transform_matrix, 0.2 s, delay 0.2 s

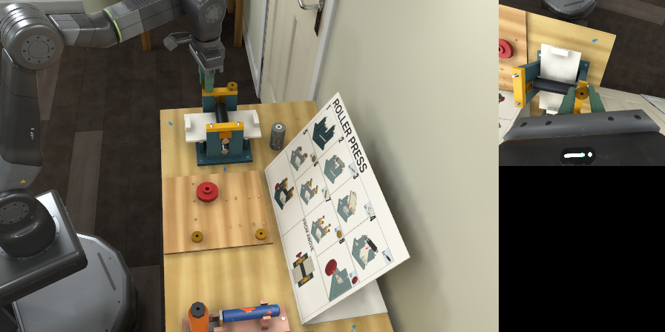R 615 -18 157, -1 0 -100, 10 99 0, 25. Base. Camera 198 -833 937, 37 52 -77, 85 -52 5
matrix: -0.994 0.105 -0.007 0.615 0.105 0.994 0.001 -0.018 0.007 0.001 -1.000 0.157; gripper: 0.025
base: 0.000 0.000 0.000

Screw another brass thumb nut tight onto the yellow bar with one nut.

matrix: -0.994 0.105 -0.006 0.615 0.105 0.994 0.001 -0.018 0.006 0.001 -1.000 0.152; gripper: 0.000
